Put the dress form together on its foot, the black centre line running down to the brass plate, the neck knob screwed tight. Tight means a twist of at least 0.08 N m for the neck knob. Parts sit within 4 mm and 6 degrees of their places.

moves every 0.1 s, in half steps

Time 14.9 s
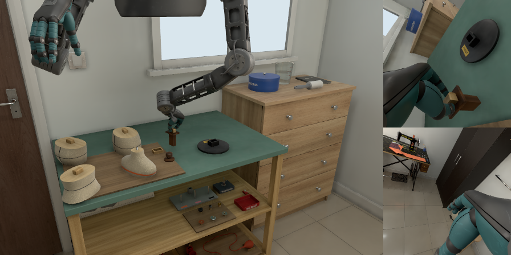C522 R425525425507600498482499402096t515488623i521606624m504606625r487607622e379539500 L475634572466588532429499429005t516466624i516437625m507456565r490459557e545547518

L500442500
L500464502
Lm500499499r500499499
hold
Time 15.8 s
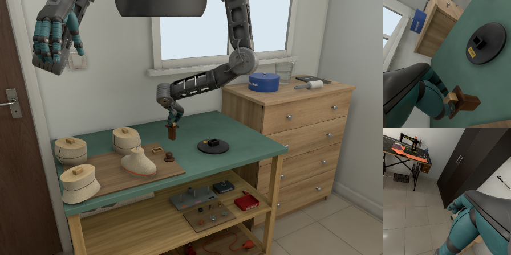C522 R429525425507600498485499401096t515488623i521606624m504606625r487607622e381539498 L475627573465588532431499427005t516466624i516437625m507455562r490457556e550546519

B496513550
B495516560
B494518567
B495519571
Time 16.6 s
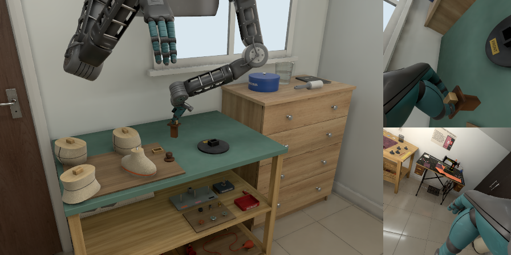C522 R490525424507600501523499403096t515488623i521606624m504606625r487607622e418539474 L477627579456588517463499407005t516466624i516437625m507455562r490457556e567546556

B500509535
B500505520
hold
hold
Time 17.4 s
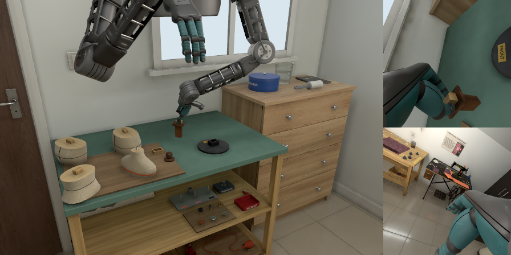C522 R501525426507600501530499405096t515488623i521606624m504606625r487607622e426539471 L483627579454588509479499402005t515466624i516437625m507455562r490457556e578544568

L574496501500464500500
L576496499500462500500t500486496i502516495
L576496501500464500500
L574498499500464500500
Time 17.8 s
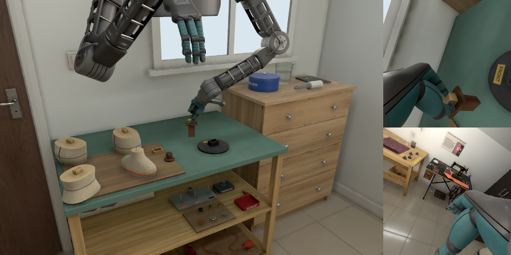C522 R501525426507600501530499405096t515488623i521606624m504606625r487607622e426539471 L501626579453588495509499400005t515466624i516438625m507455562r490457556e594535580

L574500499500464502500
L574500501500464502500
L571500502500464500500
L567500501500466500500
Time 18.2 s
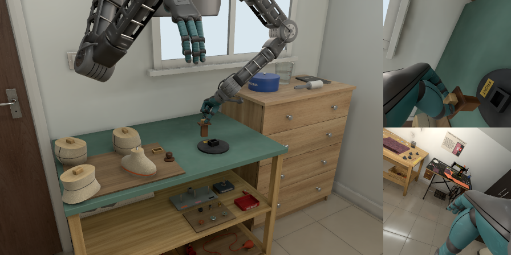C522 R501525426507600501530499405096t515488623i521606624m504606625r487607622e426539471 L518627579456588483536500407005t514467624i515438625m507455562r490457556e605523592

L556500499498470500500
L541500499500478500500t502485495
L520500501500488500500
hold
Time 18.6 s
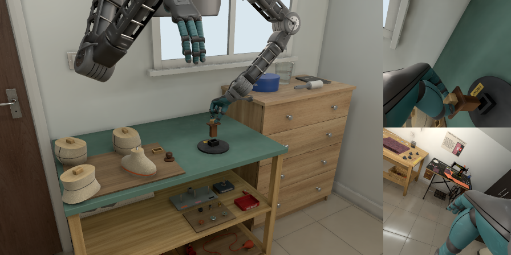C522 R501525426507600501530499405096t515488623i521606624m504606625r487607622e426539471 L527627578460588476551500414005t514467624i515438625m507455562r490457556e609517598

L500500500
hold
L502502500
L501508502
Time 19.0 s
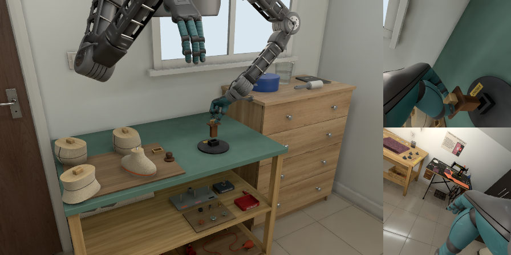C522 R501525426507600501530499405096t515488623i521606624m504606625r487607622e426539471 L527627578460588475551499414005t514466624i515438625m507455562r490457556e609517598

L500516502500498500500
L500520500
L502520500
L501516502
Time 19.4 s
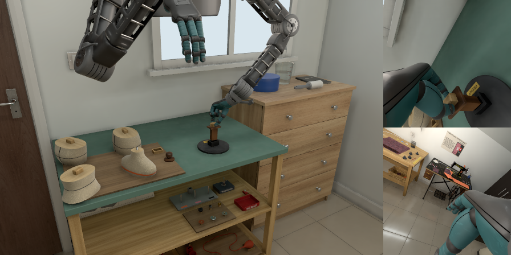C522 R501525426507600501530499405096t515488623i521606624m504606625r487607622e426539471 L528631578460588475552499415005t514466624i515438625m507455562r490457556e608519597

L500510502
L500508500
L500508500
L500510500
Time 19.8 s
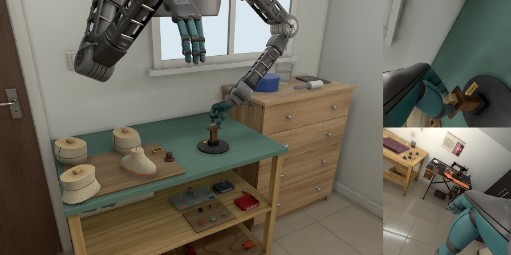C522 R501525426507600501530499405096t515488623i521606624m504606625r487607622e426539471 L527633579460588475552499415005t515466624i515438625m507455562r490457556e607520597

L500512500
L500512500
L500512500
L502512500
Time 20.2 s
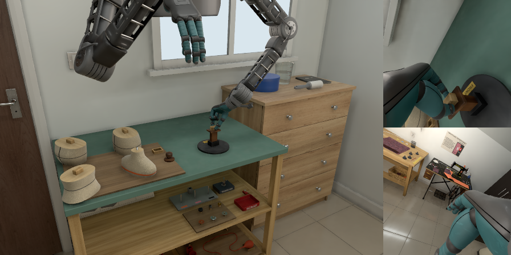C522 R501525426507600501530499405096t515488623i521606624m504606625r487607622e426539471 L527636579460588475552499415005t515466624i515438625m507455562r490457556e606522596

L500512498
L500512498
L500512500
hold
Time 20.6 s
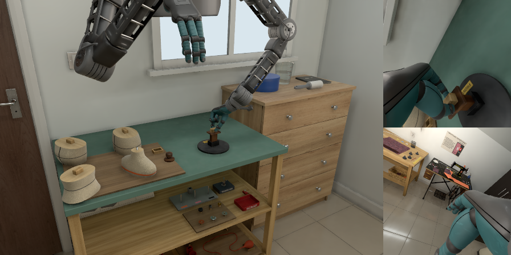C522 R501525426507600501530499405096t515488623i521606624m504606625r487607622e426539471 L527638578460588475552499415005t514466624i515438625m507455562r490457556e604523595

L500502500
L502502500
hold
Lt502488496i502511496
Lt501496499i501504499
L500500500t500501500i500499500
Lt500503500i500497500
Lt500505500i500495500
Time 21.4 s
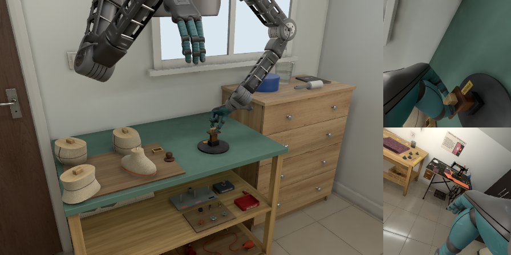C522 R501525426507600501530499405096t515488623i521606624m504606625r487607622e426539471 L527638578460588475552499415008t514468624i515436625m507455562r490457556e604523595

Lt501512500i500490500m500501505r500502504
L500496500t501510500i500493500m500501506r500503506
L500474500m500500506r500502508
L500452500t500501500m500500506e523470507
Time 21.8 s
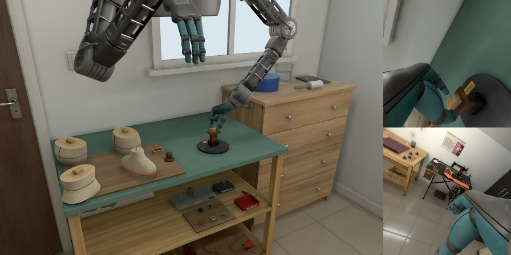C522 R501525426507600501530499405096t515488623i521606624m504606625r487607622e426539471 L527636578460588475552499415022t515479624i515428625m507456568r490460561e605522596

L500440500m500500505r500500504e526464510
L500442500m500501504
L500464500i500500501r500500502
Lm500500501
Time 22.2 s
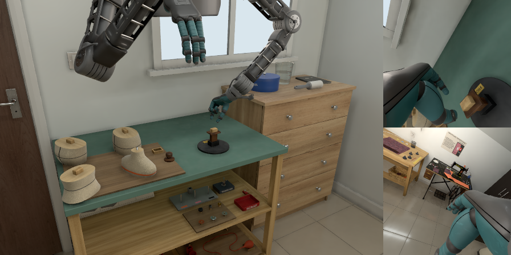C522 R501525426507600501530499405096t515488623i521606624m504606625r487607622e426539471 L528625579461588475552499415022t515478624i515427625m507456573r490460566e610515598

hold
hold
hold
Lt500507501i499491499m499499505r500500501
Lt498526500i501477497m498488524r499498515
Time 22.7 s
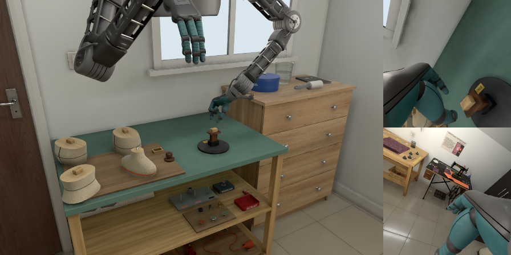C522 R501525426507600501530499405096t515488623i521606624m504606625r487607622e426539471 L528625578460588475552499415024t515479625i515426626m506456575r490460566e610515598

Lt499543493i501458490m496454540r497475542
Lt500545486i504457485m497423530r497438546
Lt499533484i505470488m499425510r498413521
Lt500518486i505482489m501454493
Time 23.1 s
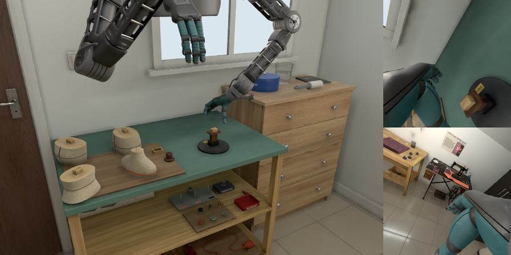C522 R501525426507600501530499405096t515488623i521606624m504606625r487607622e426539471 L527625578460588475552499415096t514531612i520377612m503378613r487389614e610515598

Lt501507493
L500500500500498500500t502503496r501490494
Lt501501499i500498499
B500495505
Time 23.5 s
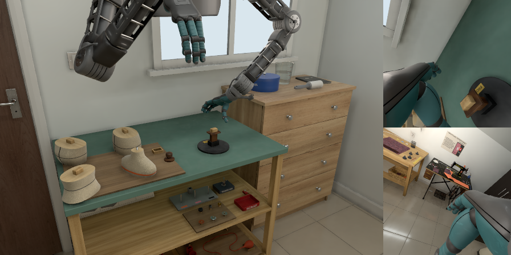C522 R501525426507600501530499405096t515488623i521606624m504606625r487607622e426539471 L527625578461588474553499415096t515536607i521370607m504370608r488370604e610515598

B499486512
B498476521
B497467529
B495458537
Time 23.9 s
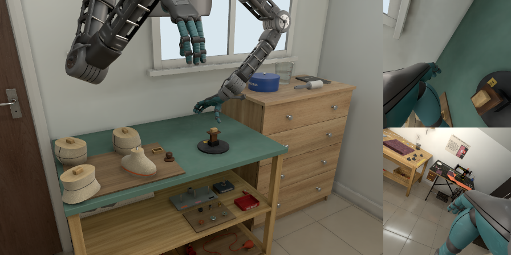C522 R500525421507600502537499407096t515488623i521606624m504606625r487607622e423539463 L516625576463588472559499419096t515536607i521370607m504370608r488369604e599515601

B493450543
B490444549
B487440553
B484437555
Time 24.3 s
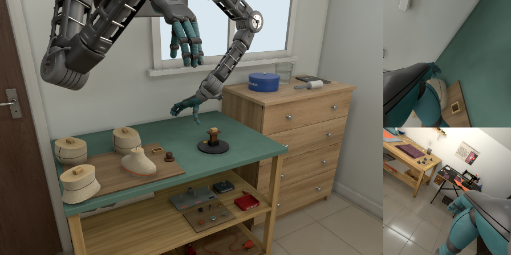C522 R496525414506600503550499414096t515488623i521606624m504606625r487607622e415539444 L488625569467588466571499429096t515536607i521370607m504370608r488369604e568515606

B481436557
B478437557
B476439556
B475443554
